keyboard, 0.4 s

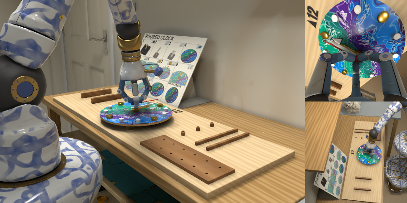R -55 284 959, 7 99 10, -81 12 -58, 8, tips 0 -11 131, 11 6 132, -11 6 132. Base. Camera 355, 0 28 96, 100 1 0

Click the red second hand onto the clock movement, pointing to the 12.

> f3 x8
